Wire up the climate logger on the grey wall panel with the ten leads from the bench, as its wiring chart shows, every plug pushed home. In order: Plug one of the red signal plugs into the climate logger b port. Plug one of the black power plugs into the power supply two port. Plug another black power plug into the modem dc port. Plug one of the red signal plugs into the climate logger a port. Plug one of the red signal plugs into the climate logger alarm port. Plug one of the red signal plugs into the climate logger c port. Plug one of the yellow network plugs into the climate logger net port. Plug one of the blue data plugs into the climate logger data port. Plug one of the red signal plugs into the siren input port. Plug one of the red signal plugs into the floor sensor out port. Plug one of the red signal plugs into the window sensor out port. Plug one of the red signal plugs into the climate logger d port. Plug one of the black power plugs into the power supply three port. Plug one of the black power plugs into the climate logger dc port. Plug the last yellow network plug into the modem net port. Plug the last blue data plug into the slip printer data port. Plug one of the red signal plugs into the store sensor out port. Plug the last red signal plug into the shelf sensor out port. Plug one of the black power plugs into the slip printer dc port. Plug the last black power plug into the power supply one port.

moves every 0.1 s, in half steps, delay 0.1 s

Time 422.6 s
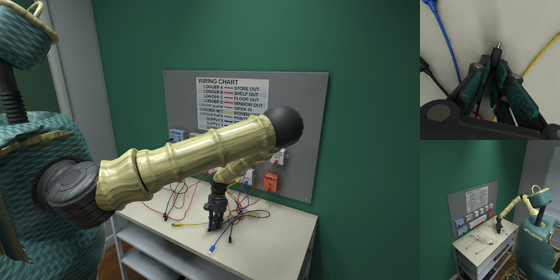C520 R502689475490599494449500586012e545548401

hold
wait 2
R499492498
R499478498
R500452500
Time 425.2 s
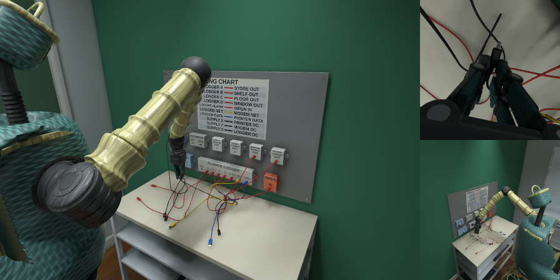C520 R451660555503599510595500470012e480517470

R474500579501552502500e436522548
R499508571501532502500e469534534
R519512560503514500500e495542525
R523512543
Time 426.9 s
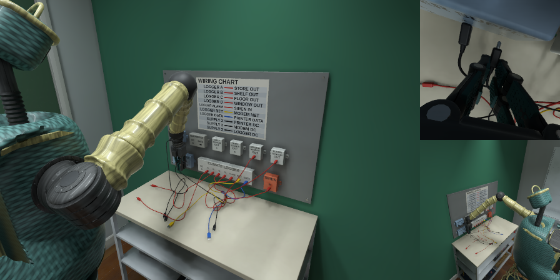C520 R453662580506599509584500446012e472531482

R510500515
R507500512
hold
R506500508
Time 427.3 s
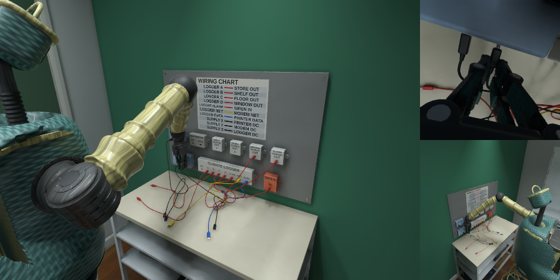C520 R454662582505599509584500446012e472533483

hold
hold
R509498514
R513498518
R514500520
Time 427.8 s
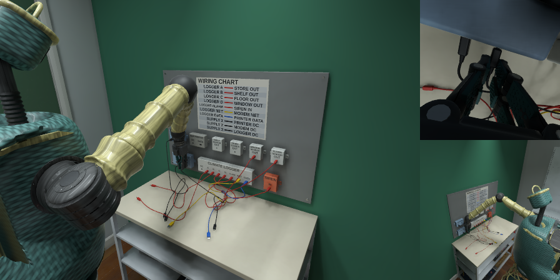C520 R454662583505600508584500446012e472534483

hold
R505498506
R503498500
R502498499
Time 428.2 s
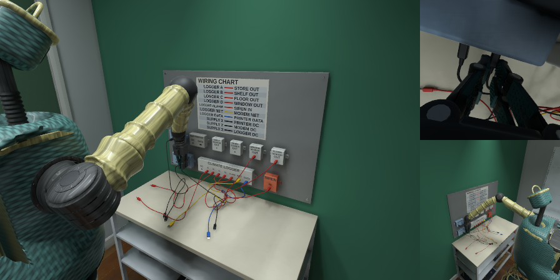C520 R455662583505599509584500446012e472533483

hold
hold
R502498499500502500510
hold
R502498499502500499500
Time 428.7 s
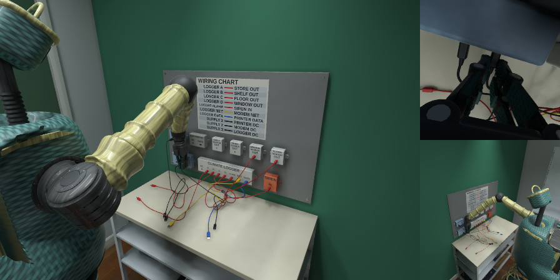C520 R455662583505599509584500445018e472533483

Re503500500
hold
hold
hold
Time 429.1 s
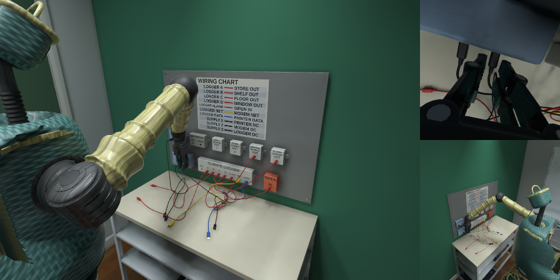C520 R455662583506599510584500446022e473533483

R495494494
R490486488
R479476468
R466470447
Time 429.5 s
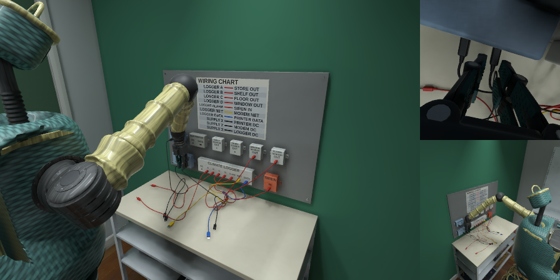C520 R454660581506599510584500445022e472529481

R460468427500494500500e494434468
R462476414498484501500e505438462
R485488416498464501500e531458459
R512498424497446500500e564480455
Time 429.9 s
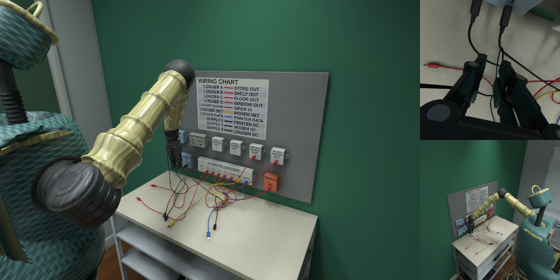C520 R446655565505599511588500453022e473515473

R532506432497432500500e590502451
R543510436498424501500e603516445
R546510436500420500500e605526441
R545510436500420500503
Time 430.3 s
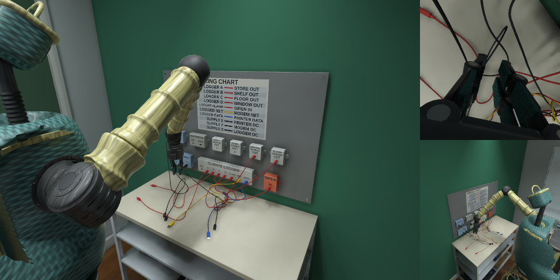C520 R453656550500599511600500504022e493517462

R544510437498422501500
R545510439498422501500e594540435
R545510439500422500500e590544433
R546510436500422500500e581542432
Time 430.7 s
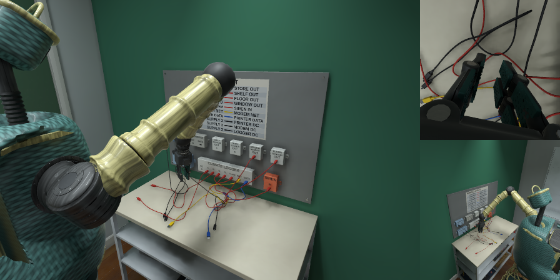C520 R463658536493599509580500560025e513525448

R544510437500420500500e573542434
R544510437500420500500e563540435
R544512437500422500500e555540438
R546512436499422498500e551534436
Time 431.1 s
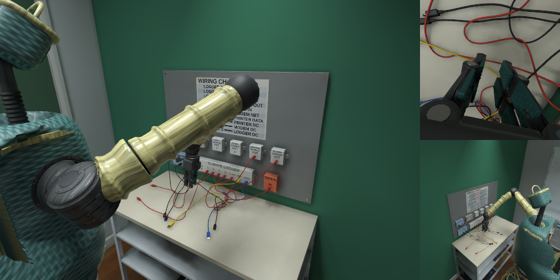C520 R473661522489599504533500594025e528534433

R546510436499422498500e545532439
R544510437497420500500e541528440
R545510439498420501500e535526442
R545510439500422500503e531520443
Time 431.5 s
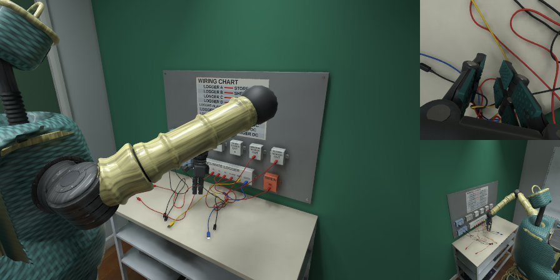C520 R483663508489599497474500597025e537540419

R546510436499422498500e526518444
R546508436499420498500e523516444
R544510437499420498500e520514446
R544512440499422498500e519512448
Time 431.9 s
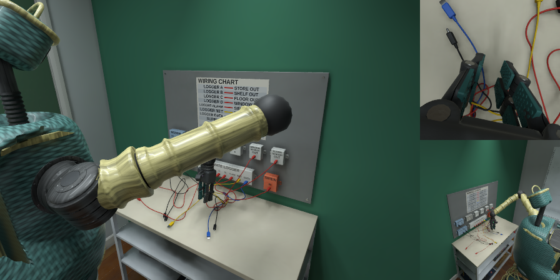C520 R493665494492599492424500565028e543544407

R539520444497430500500e517514455
R532530455498442501500e513516466
R518548472500462500500e508522491
R504560486499480498500e504528515
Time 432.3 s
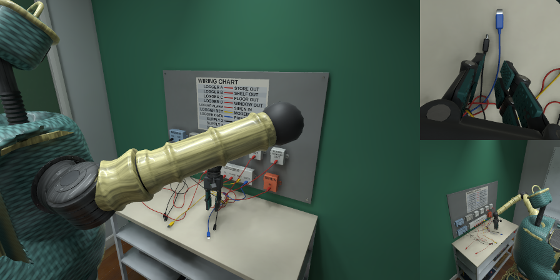C520 R501671483497599489402499522028e546548399

R496552495499492498500e501526523
R496536501
R497518500
hold
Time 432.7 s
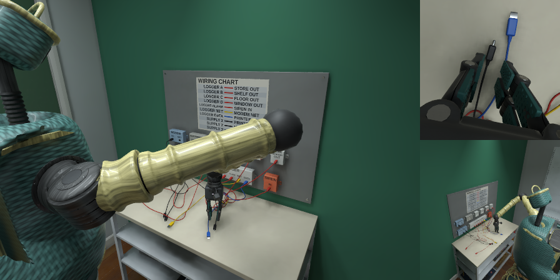C520 R501681482498599488401500516028e546552403

hold
hold
R504510499500500500496
R507520496500500500494
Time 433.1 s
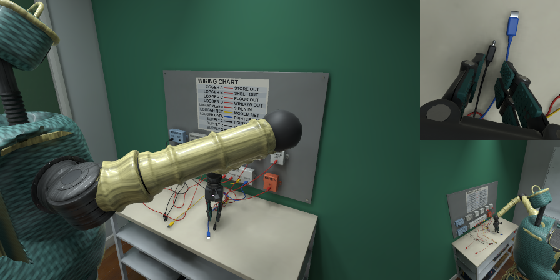C520 R501682482498599488401500516028e546552403

R509530495
R505534496
R500528497e502520506
R500516500
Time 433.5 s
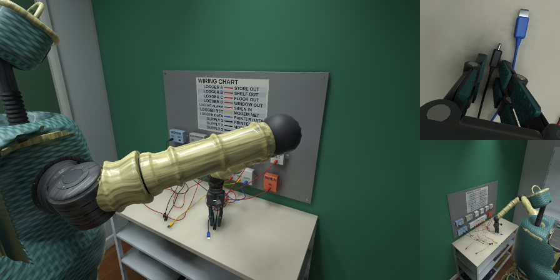C520 R503689481498599488401500516022e546556405

R500508500
hold
hold
R500504500500502500490
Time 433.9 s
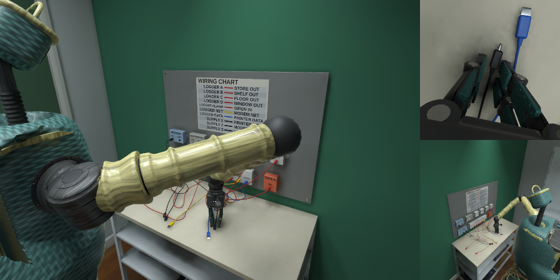C520 R503689481498599488401500516022e546556404

R500504500500502500490
R500504500500500500490
R500502500500500500494
R500502500500500500494
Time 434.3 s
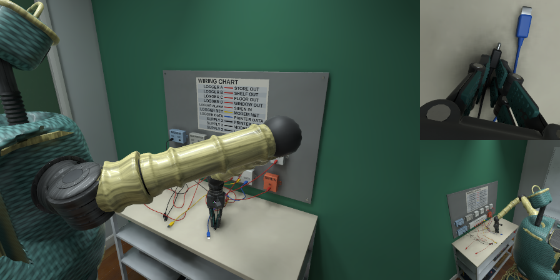C520 R503689481498599489401500517012e546556404

R500502500497500500494
hold
R498504501500500500500
hold
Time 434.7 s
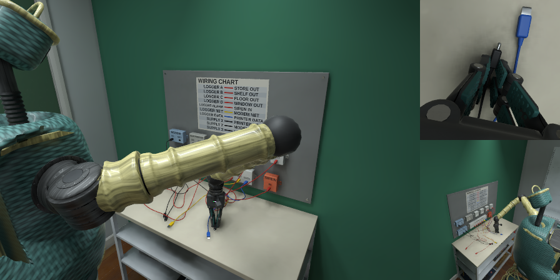C520 R503689481498599488401500517012e546556404

hold
R500492500
R500478500
R497452500e499474483
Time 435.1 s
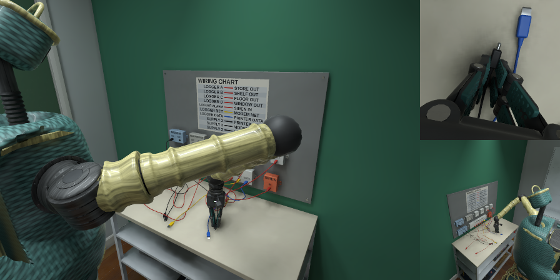C520 R503687481498599489401500517012e546555404

R497430500500502500500e500466472
R492422506500514500500e498464473
R487428513499528498500e494466487
R477452522497546500500e492476506
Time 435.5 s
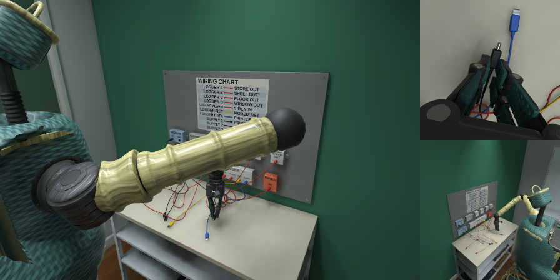C520 R501672482497599489404500528012e546547398

R468474530498564501500e493486519
R466486534500574500500e490490529
R464490535500576500500e490488529
R463492536501576502500e489488530
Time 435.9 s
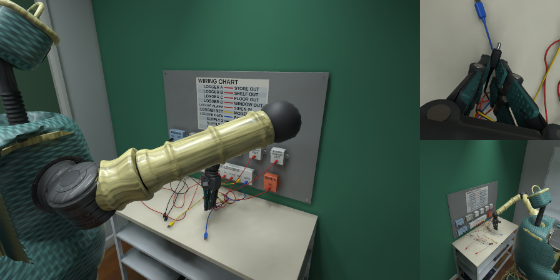C520 R494668489492599491431501572012e544544404

R463492536501578502500e487486529
R464492535500578500500e487484529
R464492535500578500500e484482531
R464492535502578499500e483480533
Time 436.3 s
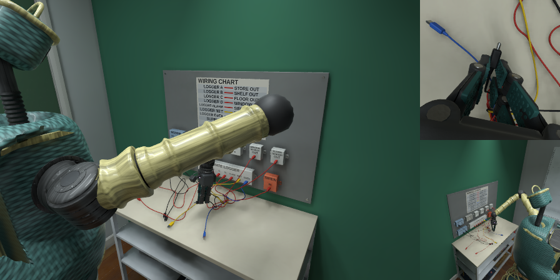C520 R486666497489599497483501598012e540541411

R464492535502576499500
R468492540501576502500
R470492546501578502500e472474544
R477492556500578500500e470474548
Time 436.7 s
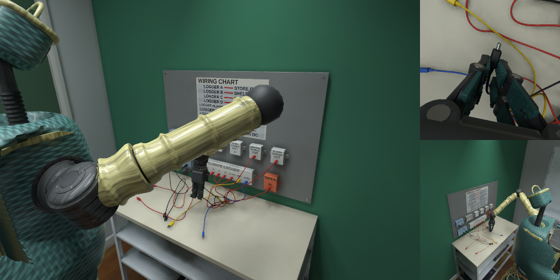C520 R479664506489599504540500592012e535535420

R482492562500578500500e464474556
R484492565500578500500e458472559
R484490565500578500500e453472560
R484490565500578500500e451470559
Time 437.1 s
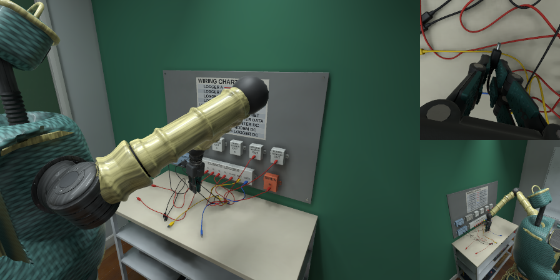C520 R476663520493599509584501554012e526530433

R485490567502578499500e446472563
R485492567502576499500e442474564
R484492565500576500500e438476563
R484492565500578500500e435478562
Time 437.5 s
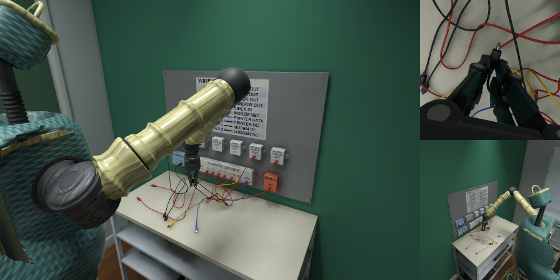C520 R473661534500599511600500499012e513524447

R487492566502576499500e435484559
R493494566502566499500
R501500564500552500500
R517508561500530500500
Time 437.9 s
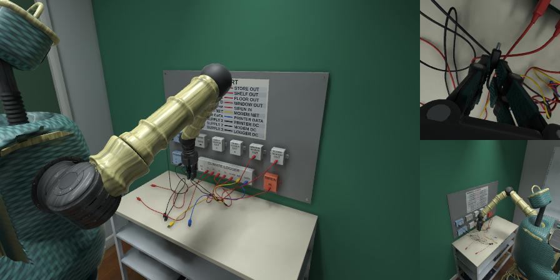C520 R471660549505599509587500451012e501523459

R528514555502514499500e498536525
R525514542e506534516
R516508526e502518509
R507502512e501506502
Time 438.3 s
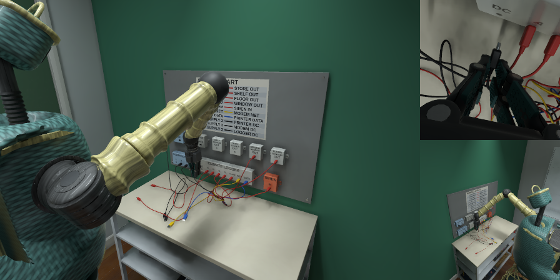C520 R476663558506599509584500446012e501530463

Re500502500
hold
hold
R499500511
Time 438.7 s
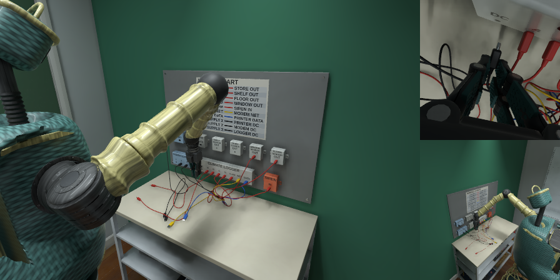C520 R477663559507599510584500446012e501530463

R497500521
R501500526500502500500
R505500525
R507498520501500502500
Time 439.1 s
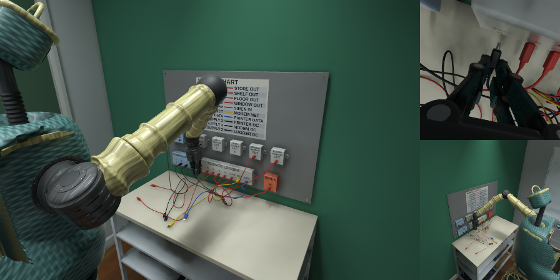C520 R477663563507599509584500446012e499533466

R510498518
R510498515
R506500513
R506498510
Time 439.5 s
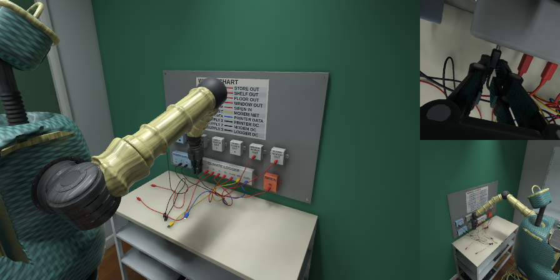C520 R478663566505599509584500446012e500535467

R506498508
hold
hold
R510498512
R514498520
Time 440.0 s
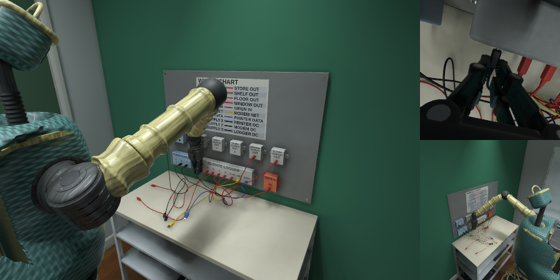C520 R478663566505599509584501446012e500536467

R514498520
hold
R506500508
R503500500
